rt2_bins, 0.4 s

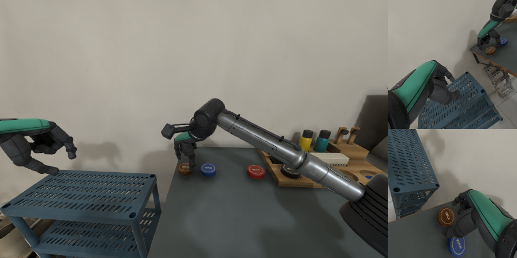R 600 88 46, 0 0 -100, 76 65 0, 44, tips 15 7 124, 15 87 125, 6 44 74, -10 40 66, -21 39 60. L 432 328 159, 23 -15 -96, -95 16 -25, 14, tips 15 -26 124, 15 -68 125, 6 -43 74, -10 -40 66, -21 -39 60. Base. Head 6 10. Camera 203 10 343, 91 10 -40, 10 -99 -2

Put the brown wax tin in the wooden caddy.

0 128 128 118 128 128 128 138 128 128 128 128 128 128 128 128 128 128 128 128 128 128 128 128 128 128 128 128 128 217 128 128 128 128 128 128 128 128 128 128 128 128 128 128 128 128 128 128 128 128
